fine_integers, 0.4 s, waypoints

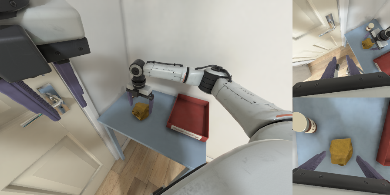R 530 -175 51, 0 0 -100, -82 -58 0, 127. L 341 54 350, 29 10 -95, 34 -94 0, 40. Base. Head -25 42. Camera 146 -35 500, 67 -31 -67, -42 -91 0
52985,-17548,5106,27870,-14412,-34,12713,34081,5416,34966,-30078,-5284,-4779,4026,0,0,0,-4372,7319

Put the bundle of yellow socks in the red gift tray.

52991,-17559,1468,27897,-14403,0,12694,34081,5420,34956,-30076,-5284,-4777,4026,-29,-2,2,-4369,7314
